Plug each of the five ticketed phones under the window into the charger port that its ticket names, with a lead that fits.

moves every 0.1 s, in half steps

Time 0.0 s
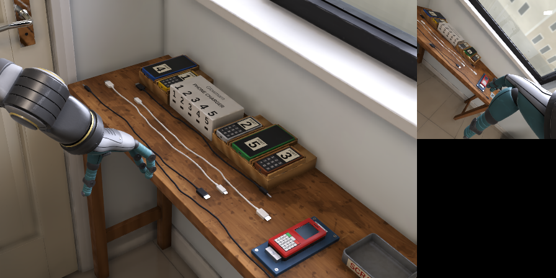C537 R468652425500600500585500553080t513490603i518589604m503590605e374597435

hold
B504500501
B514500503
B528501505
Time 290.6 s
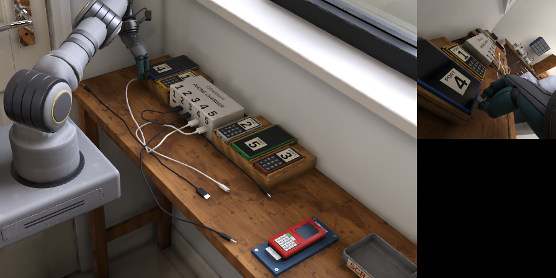C537 R462712605505600498541496409004t513533603i518550605m503549605e444650552

R511498507507516495500
R513498509504512496500
R515498510504508496500
hold
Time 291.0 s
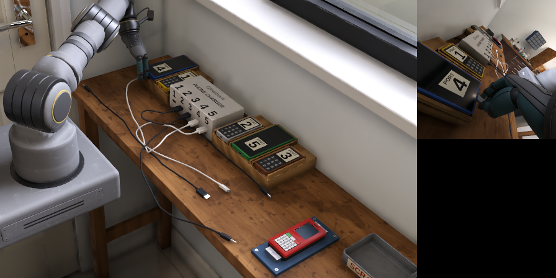C537 R462712605506600499534496406004t511534603i518551605m503550605e442652553

R517498510
hold
hold
hold
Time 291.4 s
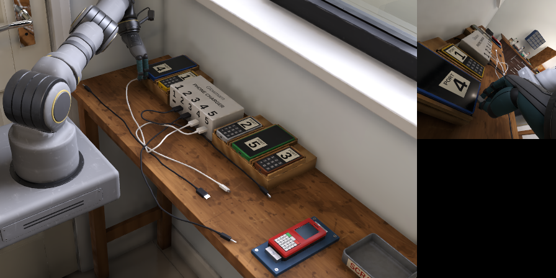C537 R462712605506600498534496406004t511534603i518551605m503550605e442654553

hold
R516498506
R516498504
R518498504
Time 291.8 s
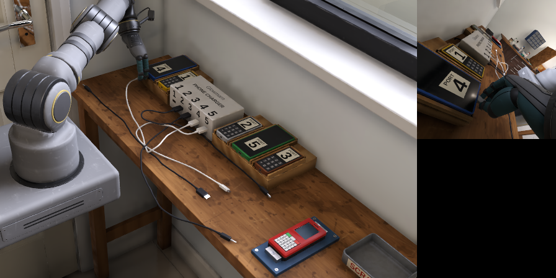C537 R462712605507600499534496406004t511534603i518551605m503550605e442653553

hold
hold
hold
hold
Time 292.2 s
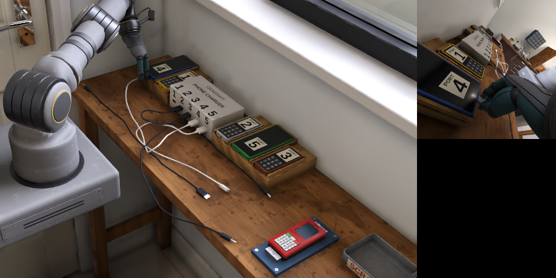C537 R462712605507600499534496406004t510534603i518551605m503551605e442653553

hold
R516496504
hold
hold
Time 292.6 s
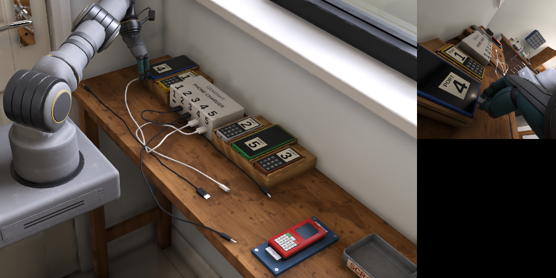C537 R463712605507600499534496406004t510534603i518550605m503551606e443652553

hold
Rt512543465i497466478m502479488
hold
hold
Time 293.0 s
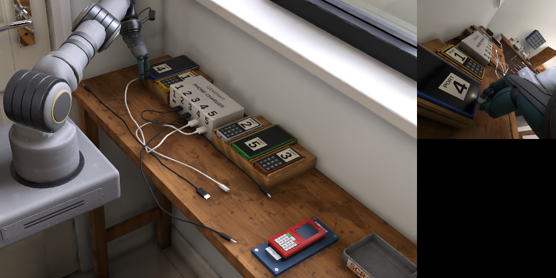C537 R463712605507600499534496406004t509534603i518549605m502551605e443652553

R510500503t511540470i498469481m502481490
R506500503500500500500t507525487i498482491m502490495
R502500500t504500500i499499499m501500499
R500500498t503490501i499506500m500504500
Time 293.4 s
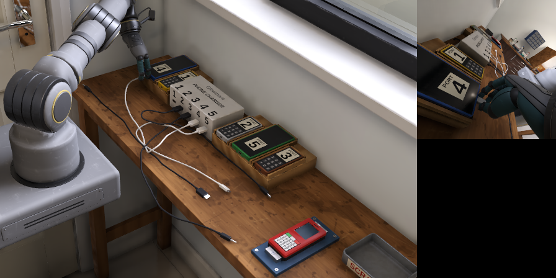C537 R463712605507600498533496406007t511532603i521551605m503552605e443652553

R498500498t503489501i495507500m501504500
R498500496502498500500t503490501i498505500m501504500
R496498496502494502500t501496501i498502500
R495496493502490502500t500500501i499500500m500500501
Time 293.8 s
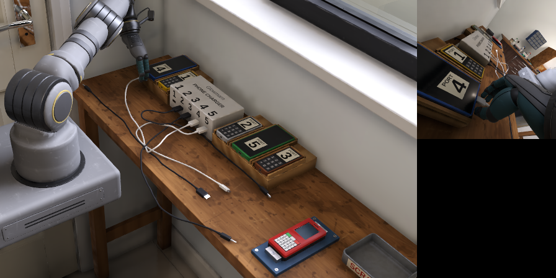C537 R462712605506600499535497406022t513522605i517556605m504557605e444650552

R495494491502482504500t499502500i500499500m500499500
R495494491501474506500
R495494491499468508500
R495494491499466510500
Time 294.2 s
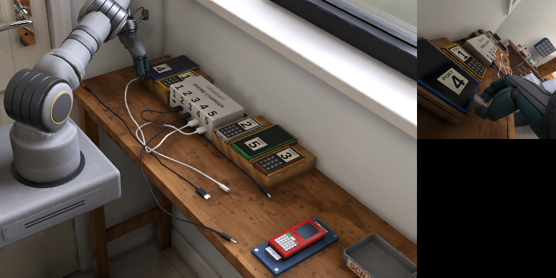C537 R461711603503600500548498412019t513524604i518555605m504555605e447644550

R495494491499470508500
R495494491499478506500
hold
hold
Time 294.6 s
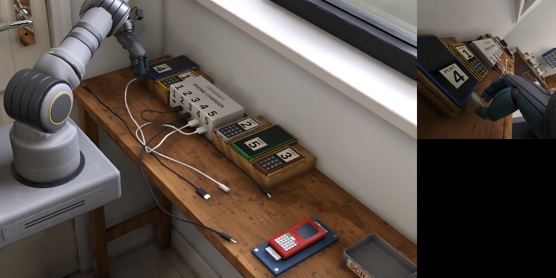C537 R460710602500600500558500419019t513524604i518555605m504555605e448640548

hold
hold
R498486498
R496472496502498500500
R495462491502492500500
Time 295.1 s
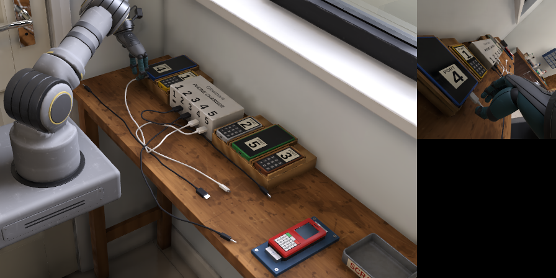C537 R460709602500600500559500419019t513524604i518555605m504555605e449638547

R493460487500484500500t500502500i500498500m500498500
R490464481500472500500t501506499i500497500m500499500
R488470475500462500500t502521493i499487496m500494498
R487478467500454500500t500506498i500497499m500498499
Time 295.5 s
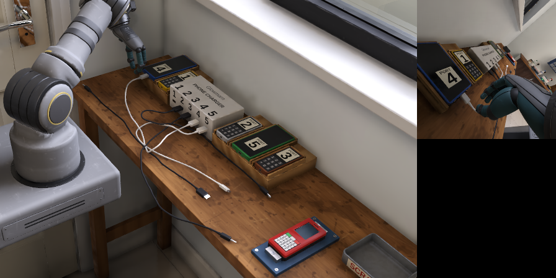C537 R458703600500600501569500427008t513531603i517550604m504553604e450631543

R486486462500452500500t499494502i500503501m500500501
R484494460500450500500
R480498462500452500500
R475500465498452500500
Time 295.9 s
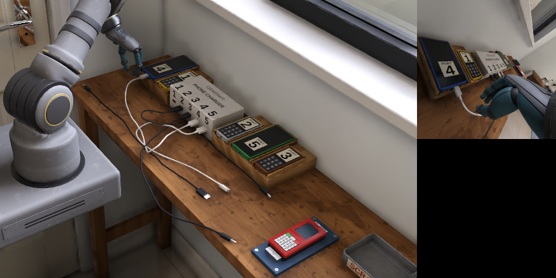C537 R455702594500600501586500449014t512526605i517553605m504553605e451621536

R469502473498452500500t500499500
R464502482500450502500
R461502490500450502500
R460502498500450500500
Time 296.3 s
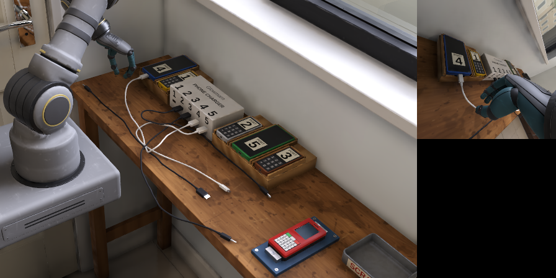C537 R450702591500600500597500474015t512526605i517553605m504553605e450616532

R459502504500452500500
R459502510500452500500
R460502514500452500500
R462504516500450500500
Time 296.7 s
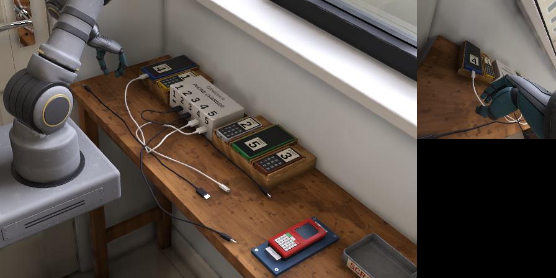C537 R443702592500600500600500502015t512525605i517553605m504553605e448613530

R462504516500450500500
R464508515500450502500
R464510515500452502500
R465514513500452502500
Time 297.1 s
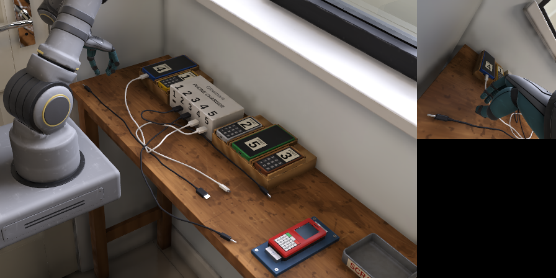C537 R437704595500600500596500529015t512525605i517553605m504553605e447613530

R465520509502452500500
R467524505502452500500
R472528503502456500500
R474530499500468500500
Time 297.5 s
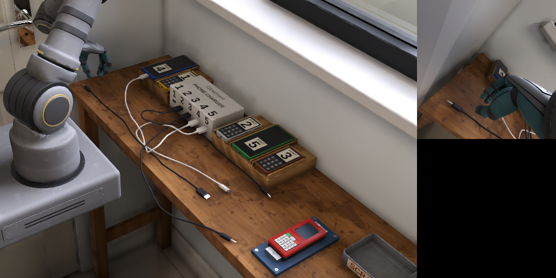C537 R431708596500600500584500554015t512525605i517553605m504553605e447612530

R478528498500480500500
R484520498
hold
hold
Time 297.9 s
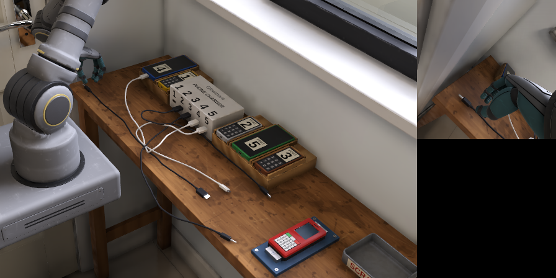C537 R428711596500600500579500561015t512525605i517553605m504553605e447614531

hold
hold
R495508508t500498500i500502500m500502500
R490516515500498500500
R486528521
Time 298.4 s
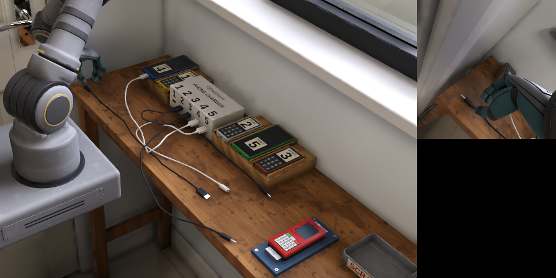C537 R427712597500600500579500561017t512525605i517554605m504554605e447615533

R488534519
R493534511500498502500
R498528504
R500520500
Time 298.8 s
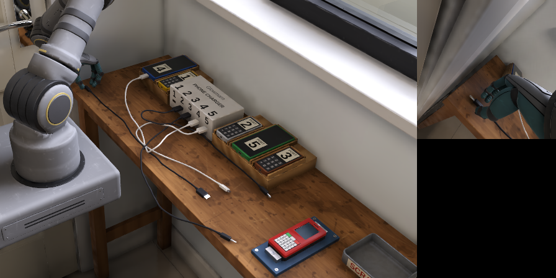C537 R425718600500600500579500562019t512524605i517555605m504555605e446620537

R502514500
hold
hold
R500502498
Rt501506500i500495500m500495500
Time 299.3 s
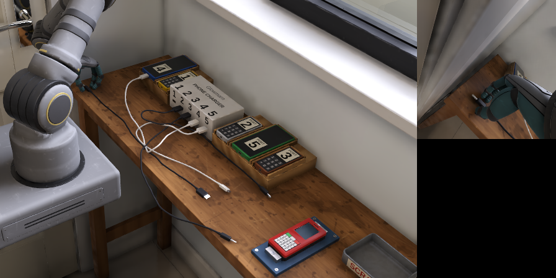C537 R425720600499600500579500562019t512523605i517555605m504555605e447621538

hold
Rt501507500i500495500m500495500
Rt501504499i500499500m500499500
Rt503523491i500487495m500493497
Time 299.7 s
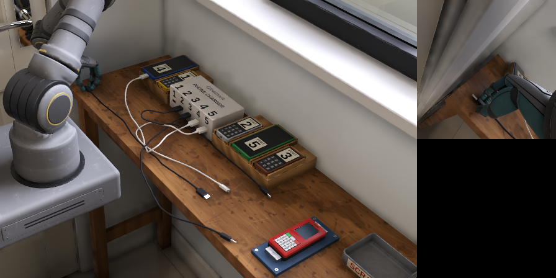C537 R425720600499600500578501562011t512527605i517550605m504550605e446620538

Rt506540477i499475487m500486493
Rt509545465i498468479m501482490
Rt508543466m501482490
R502500498t508541468i498469480m502483491
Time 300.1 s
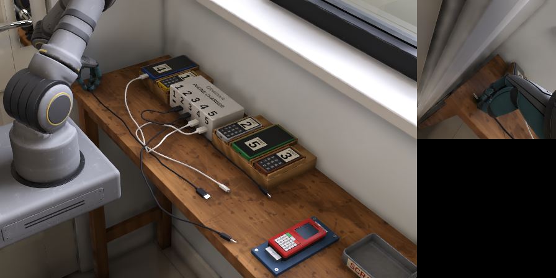C537 R425720600499600500578500562002t514533603i518548605m502548604e446621538

Rt506538472i498472483m502485492
Rt505534478i498475486m501487493
Rt503529483i499479489m501489494
Rt502524488i499482492m500491496
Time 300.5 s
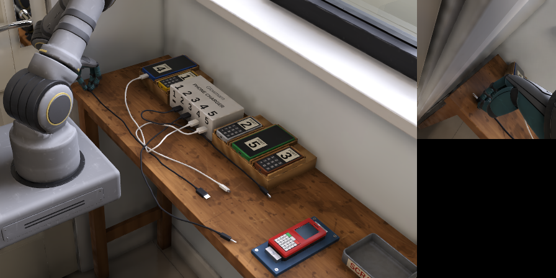C537 R425720600499600500578500562002t514533603i518548605m505548605e446621538

Rt501521490i499485493m499492496
Rt501519491i500485494
Rt501518492i501486494m500494497
Rt501520491i500485493
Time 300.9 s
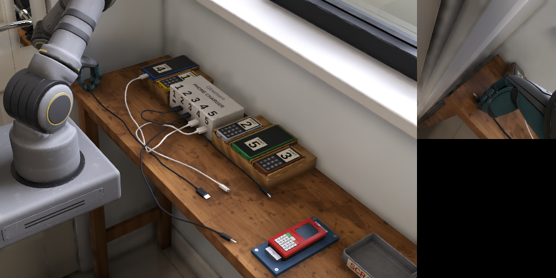C537 R425720600499600500578500562003t514532603i516548605m504548605e446621538

Rt501523489i501483492m500492496
R502498498t502526487i501481491m501491496
R502490496t502528485i501479490m501490495
R505478494t503529484
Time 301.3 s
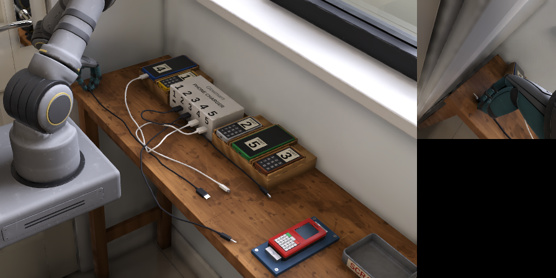C537 R425720600499600500578500562003t513532604i516548605m504547605e446620538

R505462494t502529485
R507452493t502528486i499481491
R509446491500502500500t502526487i498483491m500490495
R509444489500504500500t503524489i499485493m500491496
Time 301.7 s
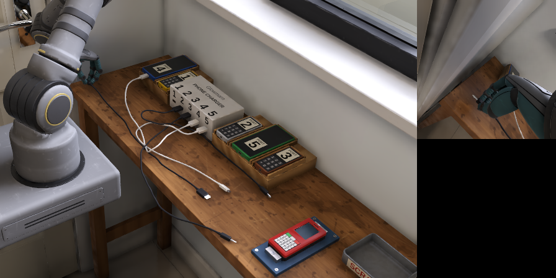C537 R426713599499600500579500562003t512532604i517547605m504548605e446616534

R513444487500512500500t502522490m500492496
R516446483500522500500t502521491i498487494e499476474
R524450480500534500500t502520492i498489495m500492496
R528456477500542498500t502519492
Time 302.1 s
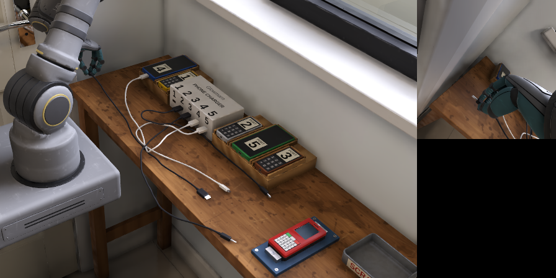C537 R428704596499600500584500553003t512531604i518547605m503548605e446611529

R535464473500548498500m501493496
R539472472500550500500t503519493
R543480470500550500500t503519492
R547486469498550500500t503523490i498487494m500491496
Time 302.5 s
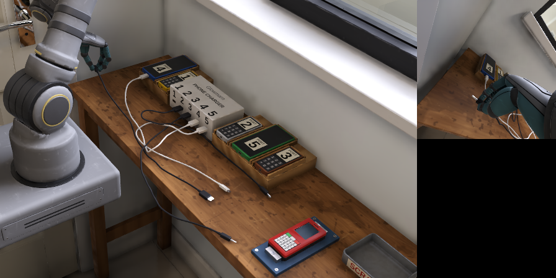C537 R433700593500600501595500532004t512531604i518547605m504548605e445609526

R550490467498550500500
R550492467498550500500t504524489i499485493
R550492467500550498500t504525488
R549494469500550498500
